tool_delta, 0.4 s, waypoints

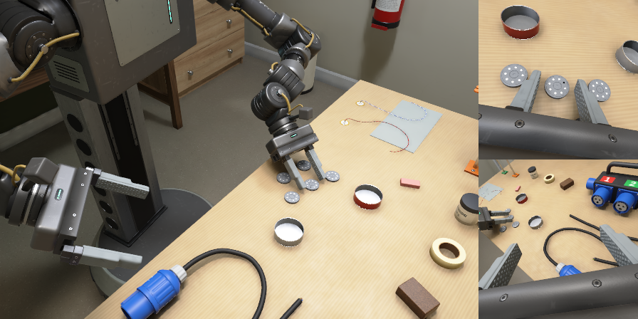R -153 426 346, 87 49 10, 9 5 -99, 110. L 156 630 636, 43 56 -70, -85 0 -52, 48. Camera 647, -1 66 75, 100 2 0

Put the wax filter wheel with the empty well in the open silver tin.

R500500500 L500500500500500500482
